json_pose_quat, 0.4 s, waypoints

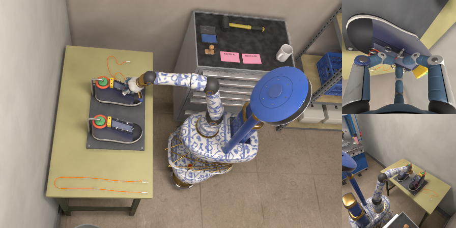R 608 -90 167, 46 -15 -88, 88 -6 47, 19, tips 0 -18 133, 15 9 132, -15 9 133. Base. Camera 627 930 1962, -14 -44 -89, -99 -2 17
{"arm": {"position": [0.608, -0.090, 0.167], "rotation": [0.217, 0.719, 0.649, 0.122], "gripper": 0.019, "thumb": [0.000, -0.018, 0.133], "index": [0.015, 0.009, 0.132], "middle": [-0.015, 0.009, 0.133]}, "base": [0.000, 0.000, 0.000]}

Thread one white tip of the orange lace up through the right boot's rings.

{"arm": {"position": [0.609, -0.085, 0.164], "rotation": [0.266, 0.425, 0.864, 0.041], "gripper": 0.020, "index": [0.015, 0.009, 0.131]}}
